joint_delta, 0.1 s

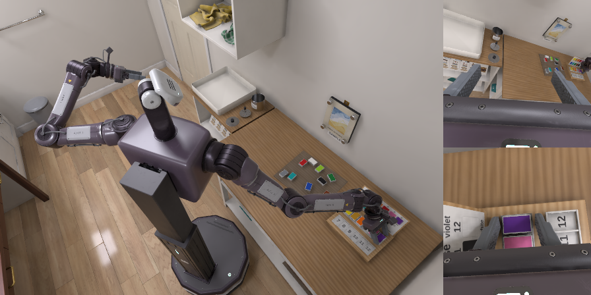R joints 5 44 34 40 3 -64 -105, 231 -830 41, -29 -48 -83, -86 52 0, 54. L joints 87 121 -56 121 -53 54 -78, 371 366 543, 57 -66 -48, -56 -75 36, 110. Torso joints 809. Base. Camera -377 -484 1260, 53 34 -78, 41 -90 -11

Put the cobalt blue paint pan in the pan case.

R493499507514498491499500 B500500500
